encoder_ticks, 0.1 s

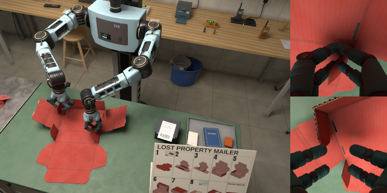R joints 79 23 -86 74 74 -89 -37, 554 -119 917, 6 -10 -99, 2 100 -10, 30, tips 19 -24 110, 19 23 110, -19 22 110, -19 -22 110. L joints 83 12 -104 60 82 -73 -13, 584 90 861, 13 9 -99, -44 90 3, 0, tips 19 3 130, 19 -7 131, -19 -9 131, -19 6 127. Torso joints 717. Base. Camera 1155 529 1882, -65 -19 -74, -33 94 5
2946,2310,1072,2894,2891,1031,1623,30,19,-24,110,19,23,110,-19,22,110,-19,-22,110,2996,2188,862,2732,2987,1223,1899,0,19,3,130,19,-7,131,-19,-9,131,-19,6,127,717,0,0,2048

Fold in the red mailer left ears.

2946,2308,1073,2890,2892,1032,1619,36,19,-26,111,19,27,111,-19,26,110,-19,-26,110,2975,2191,868,2720,3001,1242,1888,0,19,-21,114,19,28,104,-19,28,105,-19,-26,106,716,0,0,2048
